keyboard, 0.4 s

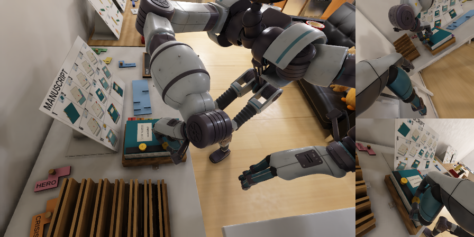R 0 532 308, -3 100 1, -67 -3 74, 9, tips 24 37 133, 27 75 135, 9 56 78. L 299 458 174, 0 100 0, 99 0 12, 119, tips 22 14 152, 30 -130 154, 6 -130 154. Base. Camera 614, 6 77 64, 100 -8 0

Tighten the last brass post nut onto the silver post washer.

R> d3 e43 x9 thumb 0 -1 1
